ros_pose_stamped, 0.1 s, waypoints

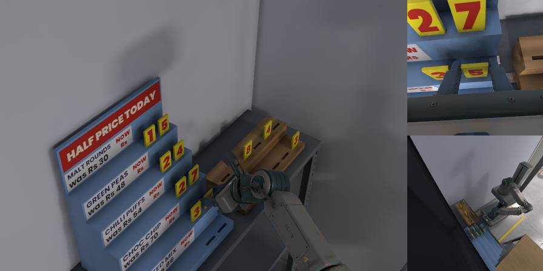R 630 289 122, 75 10 -65, 13 -99 0, 41. Camera 2 970 1121, 52 -55 -65, -72 -69 0
pose: {position: {x: 0.6297, y: 0.2895, z: 0.1221}, orientation: {x: -0.907, y: -0.058, z: -0.417, w: 0.027}}
gripper: {position: 0.0408}

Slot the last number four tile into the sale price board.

pose: {position: {x: 0.6206, y: 0.2878, z: 0.1260}, orientation: {x: -0.906, y: -0.056, z: -0.419, w: 0.031}}
